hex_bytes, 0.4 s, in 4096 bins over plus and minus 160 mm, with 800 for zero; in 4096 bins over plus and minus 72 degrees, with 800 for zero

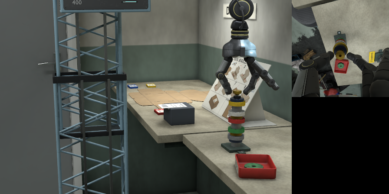R 320 288 1522, -1 100 0, 100 1 -1, 39, tips 0 -32 176, 30 125 157, 0 30 178, -30 124 157. Base. Camera 511, 0 20 98, 100 1 0

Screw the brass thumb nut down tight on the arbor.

7FF8088038027FF306BDF800800800800800800800800800800800800800800800
